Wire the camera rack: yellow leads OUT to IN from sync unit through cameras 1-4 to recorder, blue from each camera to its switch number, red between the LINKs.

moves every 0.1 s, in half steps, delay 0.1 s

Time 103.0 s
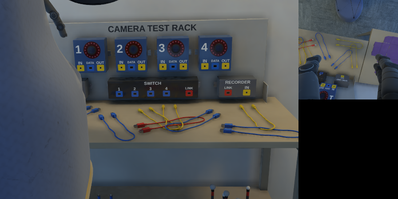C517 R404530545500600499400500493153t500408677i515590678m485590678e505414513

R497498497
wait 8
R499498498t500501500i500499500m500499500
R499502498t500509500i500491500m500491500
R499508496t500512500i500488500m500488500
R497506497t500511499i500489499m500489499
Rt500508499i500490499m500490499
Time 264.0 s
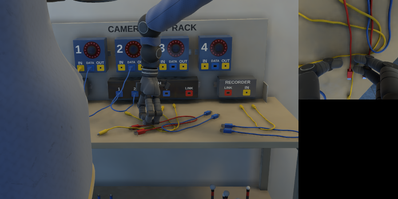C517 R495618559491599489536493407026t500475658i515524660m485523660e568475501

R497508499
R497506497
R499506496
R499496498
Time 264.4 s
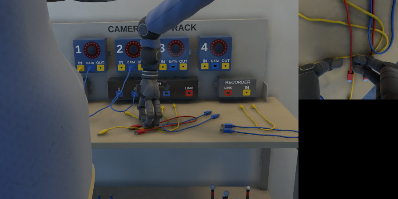C517 R494620559491599489536493407026t500475658i515524660m485523660e567476502

Ri500500501
hold
hold
hold
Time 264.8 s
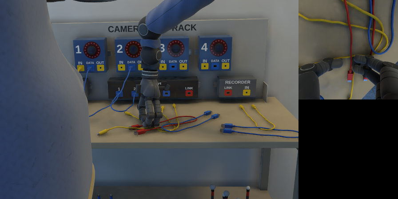C517 R495620559491599489536493407026t500475658i515524660m485523660e567476502

hold
hold
R497498497
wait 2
R497498493
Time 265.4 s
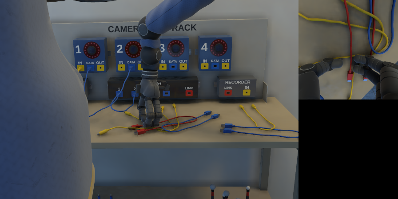C517 R494620559491599489536493407026t500475658i515523660m485523660e567476502

R495498487
R487498484
R479498485
R475498484
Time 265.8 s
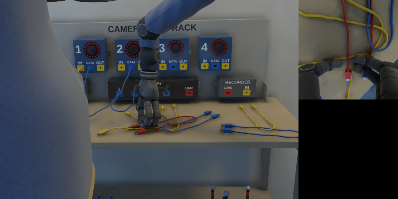C517 R493620557491599489536493407025t500475658i515523660m485523660e568476501

R473498487
R477498490i500501501
R482498492
hold
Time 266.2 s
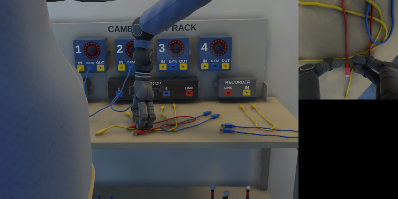C517 R488620554491599489536493407025t500475658i515523660m485523660e566477503

hold
Ri500502501
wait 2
R497494499500496500500
R498490501503492501500
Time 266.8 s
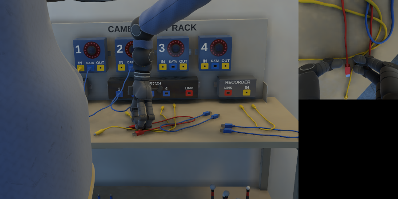C517 R487620554491599489537493407025t500475658i515523660m485523660e566477503

R492492501503490501500i500501501
R487494499503492501500i500499500
R483496500503492501500
R483498505503492501500
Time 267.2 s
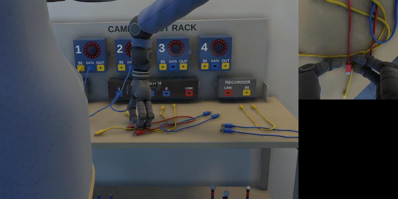C517 R486619555491599490543495410026t500475658i515524661m485523660e565476503

R483498511503494501500
R485498517
R488498518
R489498517
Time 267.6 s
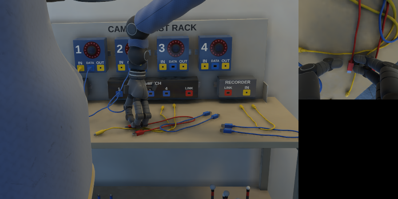C517 R483619558491599491546496411026t500475658i515523661m485523660e563476505

Re487496510
hold
hold
hold
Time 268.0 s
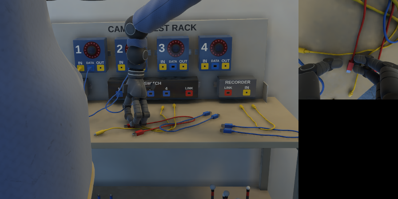C517 R482619560491599491546496411026t500475658i515523661m485523660e561475507

hold
R499496496500502500500
R499498496499510498500
R498498494497518499500
R498498494496520500500
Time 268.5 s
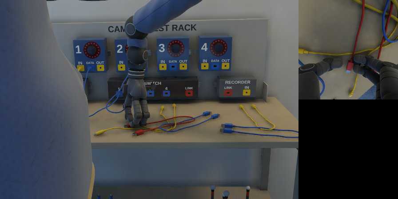C517 R482619559491599491543496410026t500475658i515523661m485523660e561476507

R499498496495520498500
R497500497497514499500
R497504497
R499506498
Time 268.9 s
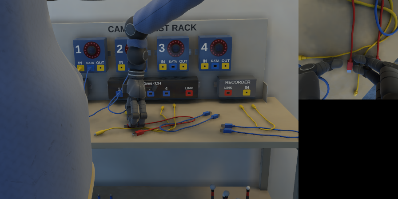C517 R482620559490599489531493405026t500475658i515523661m485523660e561477507

R499506498
R499496498
R499496498
hold
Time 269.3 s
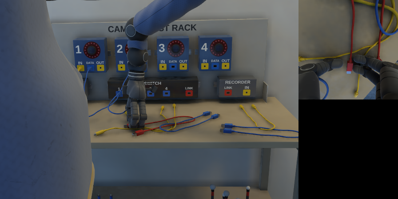C517 R482621558490599490530493405025t500475658i515523660m485523660e561478507

hold
hold
hold
Rt500501501i500498500m500498500
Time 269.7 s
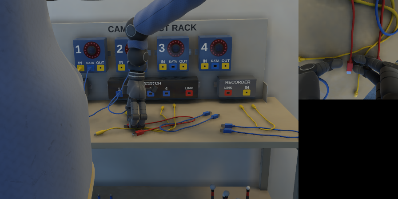C517 R482621559490599490530493405026t500475658i515523660m485523660e561478507

Rt500505501i500495500m500495500
Rt500505500i500495500m500495500
Rt500504500i500495500m500495500
R499500496t500503500i500495500m500495500
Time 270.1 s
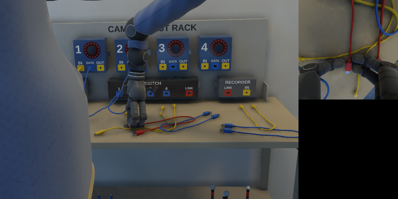C517 R482621559490599490530493405017t500480659i515519660m485519660e561478507

Rt500503500i500495500m500495500
R497502499t500503500i500495500m500494500
R497504499t500498500i500495500m500500499
Ri500495500
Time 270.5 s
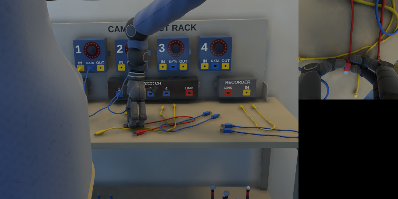C517 R482621559490599490530493405010t500482659i515513660m485515661e561478507

hold
R497504499t500501500i500500501m500498499
Rt500509497i500496498m500492497
Rt500515493i500490495m500487494
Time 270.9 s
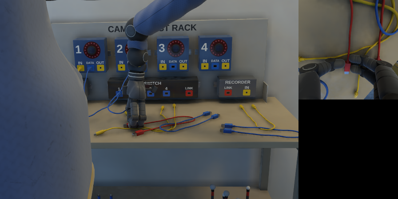C517 R482621558490599490530493405010t500481658i515511659m485516660e561478507

Rt500518490i500486493m500485492
Rt500518490i500486493m500485492
hold
Rm500484492
hold
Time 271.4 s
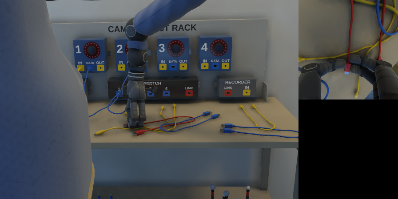C517 R482621559490599490530493405007t500483658i515510659m485514659e561478507

hold
R502476499
R508452499499502498500
R511418502500520500500
R517394504500540500500t500516491i500488494m500486493e540460465
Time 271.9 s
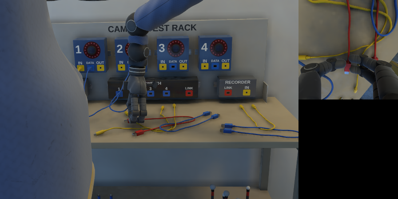C517 R483615559490599490528493404007t500483658i515510659m485514660e563476505

R530388512500556500500t500514492i500489495m500487494e544462459
R546400519498566501500t500516491i500488494m500486493e550472452
R570446531498576501500t500518489i500486492m500484492e550494452
R590490542498580501500t500519488m500483491
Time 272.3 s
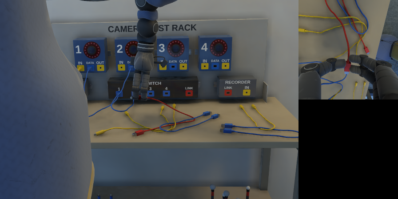C517 R491593563486599495485493401007t500483658i515510659m485514660e573468496

R599504551498582501500
R596498555500582500500i500485491
R593488556500582500500
R591480557502582499500e518510480
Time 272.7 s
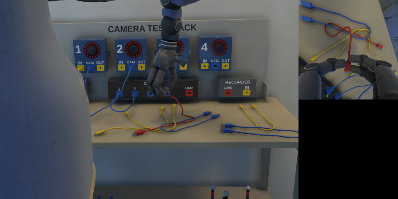C517 R512594574485599503431491428006t500483658i515510659m485514660e582472487

R592478561502580499500e512506487
R590484559502574499500e503508497
R582512556502568499500
R568544548502558499500
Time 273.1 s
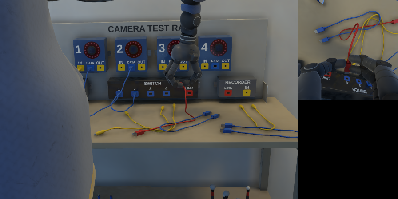C517 R532591588488599510403491477006t500483658i515510659m485514660e585473484

R539574540501536497500
R513586540501516497500
R498568546
R498536550
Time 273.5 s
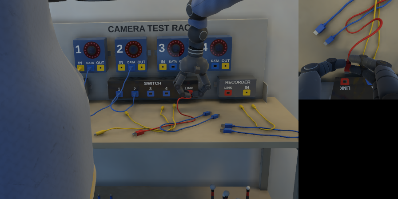C517 R540607598491599512400491501006t500483658i515510659m485514660e581481489

R498510544504498499500e463510536
R497500531
R498496516
Rt500516491i500488494m500486493
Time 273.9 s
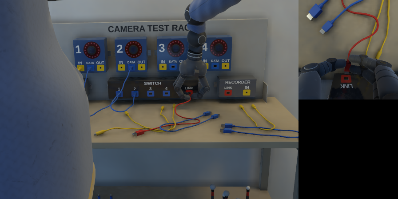C517 R540610606492599513400491500006t500483658i515510659m485514660e575484496

Rt500514492i500490495m500488494
hold
hold
R498494505
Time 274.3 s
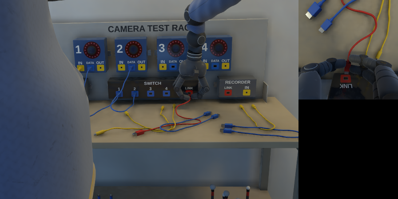C517 R540610607492599513400492500007t500483658i515510660m485514660e574484496

R500492511
R499492515500498500500
R501494513
R500494511502498499500
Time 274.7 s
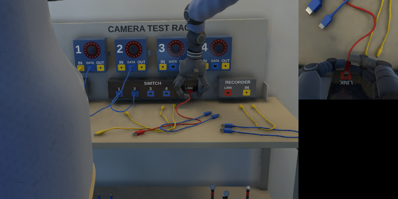C517 R540610609491599513400491499007t500483658i515510660m485514660e572484498

R498496507
R498496505
R498496505
R498494505
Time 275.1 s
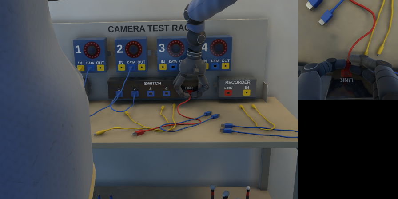C517 R540610611492599514400492498007t500483659i515510659m485514660e571484499

R500494504
Rt500516491i500488494m500486493
Rt500517490i500487493m500484492
Rt500519488i500485492m500483491
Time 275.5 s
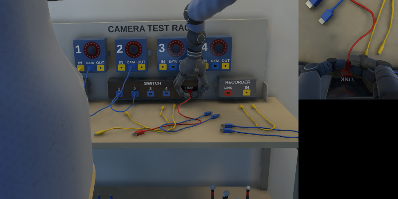C517 R541610612492599514400492498007t500483659i515510659m485514660e570484499

hold
R497494503
R498494507
R497494510
R498494511
R498494511
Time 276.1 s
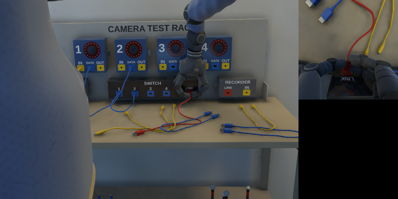C517 R541610613492599514400492499006t500483659i515510659m485514660e570485500

R497494514
R498494516
R498494518
R498494516
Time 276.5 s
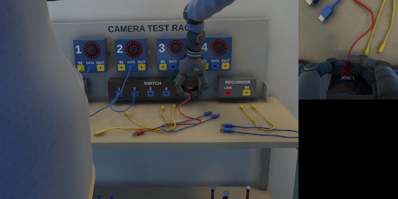C517 R541610614492599514400492499006t500483659i515510659m485514660e568485501

R497494514
hold
hold
R497494503
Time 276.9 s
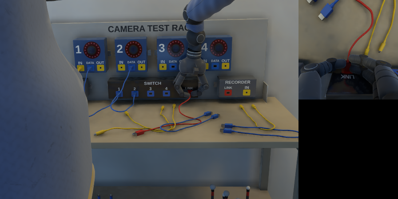C517 R541610614492599514400492499006t500483659i515510659m485514660e568485502

R496494495
R498494494
hold
hold
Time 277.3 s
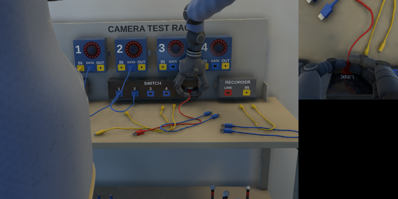C517 R541610614492599514400492498006t500483659i515510660m485514660e569485501

R499494496
R499494496
hold
R499494496502500499500
Rt500518488i500486492m500484491
R499494496500500500500t500510494i500495496m500492495
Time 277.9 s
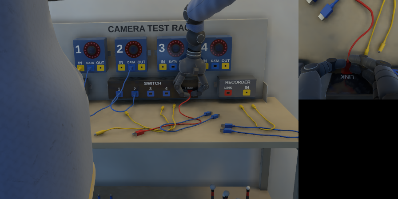C517 R541610614492599514400492498006t500483659i515510660m485514660e569485501

Rt500498498i500507499m500504498
Rt500492500i500513501m500509500
Rt500491500i500514501m500509500
R499494496i500509501m500507501
